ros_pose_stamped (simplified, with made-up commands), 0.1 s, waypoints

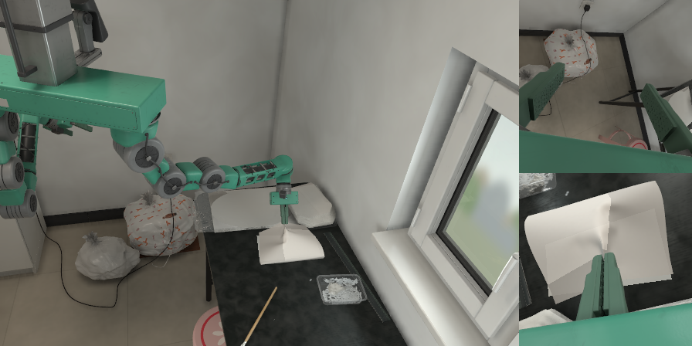R 291 -687 99, -63 -20 -75, -31 95 0, 1. L 452 264 283, 66 -34 -67, -7 -92 39, 104. Base. Camera -948 -721 1264, 80 10 -59, 18 -98 8
right_pose: {position: {x: 0.2914, y: -0.6873, z: 0.0987}, orientation: {x: 0.148, y: -0.925, z: 0.054, w: 0.347}}
right_gripper: {position: 0.0013}
left_pose: {position: {x: 0.4521, y: 0.2638, z: 0.2832}, orientation: {x: 0.914, y: 0.037, z: 0.352, w: 0.198}}
left_gripper: {position: 0.1040}
base: {forward: 0.0000, left: 0.0000, turn_left: 0.000}

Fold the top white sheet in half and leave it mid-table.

right_pose: {position: {x: 0.2897, y: -0.6570, z: 0.0971}, orientation: {x: 0.151, y: -0.924, z: 0.054, w: 0.348}}
right_gripper: {position: 0.0000}
base: {forward: 0.0001, left: -0.0001, turn_left: 0.000}
